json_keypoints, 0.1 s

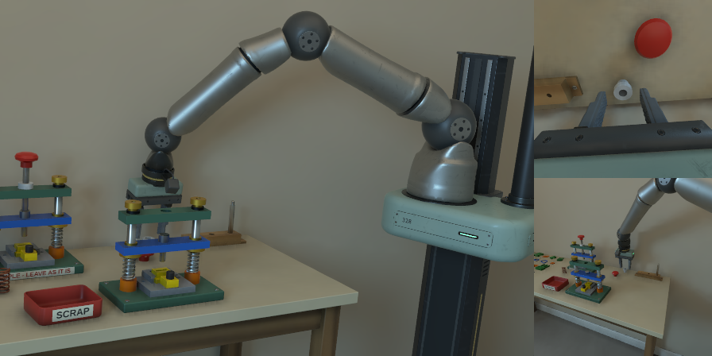R 443 -490 842, -6 -16 -98, 94 -34 0, 48. Base. Camera 1639 654 1304, -80 -56 -19, -59 80 9
{"arm": {"points": [450.9, -470.6, 959.7, 411.3, -478.4, 841.7, 475.2, -501.9, 841.4]}, "base": [0.0, 0.0, 0.000]}

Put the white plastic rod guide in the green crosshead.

{"arm": {"points": [450.9, -470.6, 949.7, 411.4, -478.1, 831.6, 475.1, -502.1, 831.5]}}
